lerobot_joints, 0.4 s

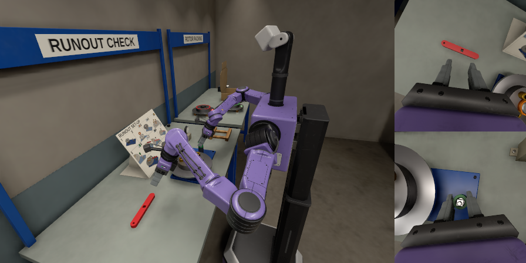R joints 92 45 77 123 37 77 42, 476 -75 936, 43 18 -88, 40 -92 0, 31. L joints 149 104 42 131 30 105 19, 448 424 1036, 46 19 -87, 37 -93 0, 40. Torso joints 771. Base. Camera 6 915 1551, 40 -81 -43, -90 -42 -4
{"right_j1.pos": 91.5, "right_j2.pos": 44.8, "right_j3.pos": 76.8, "right_j4.pos": 123.5, "right_j5.pos": 37.2, "right_j6.pos": 76.8, "right_j7.pos": 42.0, "right_grip.pos": 32, "left_j1.pos": 148.7, "left_j2.pos": 103.9, "left_j3.pos": 41.8, "left_j4.pos": 131.0, "left_j5.pos": 30.2, "left_j6.pos": 105.2, "left_j7.pos": 18.5, "left_grip.pos": 43, "t1.pos": 771.2, "forward.pos": 0.0, "left.pos": 0.0, "turn_left.pos": 0.0}

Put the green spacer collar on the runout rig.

{"right_j1.pos": 91.2, "right_j2.pos": 45.1, "right_j3.pos": 76.8, "right_j4.pos": 123.4, "right_j5.pos": 37.5, "right_j6.pos": 76.4, "right_j7.pos": 41.9, "right_grip.pos": 48, "left_j1.pos": 148.7, "left_j2.pos": 103.9, "left_j3.pos": 41.8, "left_j4.pos": 131.0, "left_j5.pos": 30.2, "left_j6.pos": 105.2, "left_j7.pos": 18.5, "left_grip.pos": 43, "t1.pos": 771.1, "forward.pos": -0.1, "left.pos": 0.0, "turn_left.pos": 0.0}
